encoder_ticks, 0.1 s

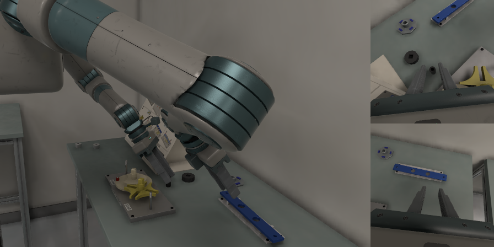R joints 60 63 -101 136 16 -70 -92, 494 -289 165, 57 3 -82, 6 -100 0, 38. L joints 38 39 -89 118 8 -59 -122, 479 71 38, 49 -34 -80, -57 -82 0, 38. Torso joints 934. Base. Camera 26 -990 592, 41 86 -30, 91 -42 4
2735,2767,894,3600,2225,1250,997,38,2478,2491,1035,3390,2137,1372,663,38,934,0,0,2048

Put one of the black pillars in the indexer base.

2735,2768,893,3600,2225,1250,998,38,2475,2489,1034,3385,2134,1376,664,38,934,0,0,2048
